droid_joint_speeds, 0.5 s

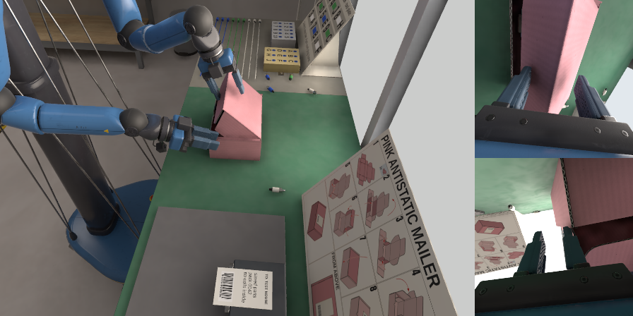R joints -10 -27 109 1 -14 -1, 455 -145 98, 91 17 -37, -18 98 1, 29. L joints -33 10 109 -11 -102 -60, 487 -1 168, 35 0 -94, 94 1 35, 66. Torso joints 816. Base. Camera 569 -814 731, -5 69 -72, 100 8 1

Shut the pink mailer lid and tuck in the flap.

[0.00, 0.00, 0.00, -0.01, 0.00, 0.01, 0.69, -0.07, -0.16, -0.02, -0.09, 0.27, 0.09, 0.30, 0.000, 0.000, 0.000, 0.000]
